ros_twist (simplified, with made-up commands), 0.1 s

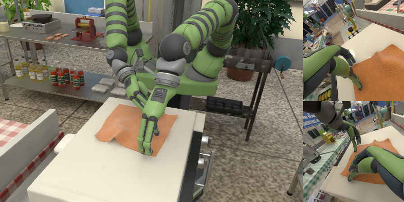R 682 77 289, 0 82 -58, 100 0 0, 11, tips 15 28 147, 23 54 144, 6 54 144. L 851 95 294, -4 0 -100, -100 7 4, 68, tips 15 -1 145, 23 -88 144, 6 -82 144. Camera 1397 217 722, -85 -20 -48, -26 97 5

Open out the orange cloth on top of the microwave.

right_twist: {linear: {x: 0.000, y: 0.000, z: 0.000}, angular: {x: 0.00, y: 0.00, z: 0.00}}
right_gripper: {position: 0.012}
right_thumb: {thumb_x: 0.000, thumb_y: 0.000, thumb_z: 0.000}
right_index: {index_x: 0.000, index_y: 0.000, index_z: 0.000}
right_middle: {middle_x: 0.008, middle_y: 0.010, middle_z: 0.008}
left_twist: {linear: {x: -0.070, y: 0.012, z: 0.121}, angular: {x: 0.00, y: 0.00, z: 0.00}}
left_gripper: {position: 0.073}
left_thumb: {thumb_x: 0.000, thumb_y: 0.000, thumb_z: 0.000}
left_index: {index_x: 0.001, index_y: 0.059, index_z: 0.006}
left_middle: {middle_x: 0.000, middle_y: 0.000, middle_z: 0.000}
